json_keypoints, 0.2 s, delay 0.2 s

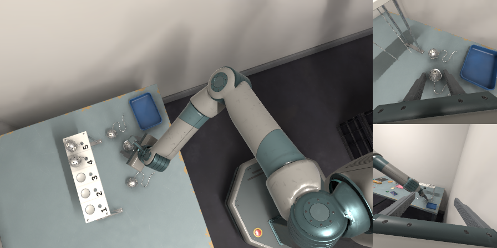R 686 -31 524, -14 95 -27, 99 14 -1, 128. L 513 588 26, 48 33 -81, 57 -82 0, 58. Camera 232 466 1349, 20 -9 -98, -42 -91 0
{"right": {"points": [702.6, -145.3, 555.8, 612.8, -41.2, 524.7, 759.3, -20.4, 523.3]}, "left": {"points": [455.3, 548.4, 123.4, 535.1, 556.4, 26.1, 491.2, 620.2, 26.2]}}

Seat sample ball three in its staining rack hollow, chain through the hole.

{"right": {"points": [702.6, -145.5, 556.0, 612.7, -41.4, 524.8, 759.2, -20.5, 523.5]}, "left": {"points": [455.9, 548.6, 121.9, 529.2, 566.1, 24.6, 498.3, 611.0, 24.6]}}
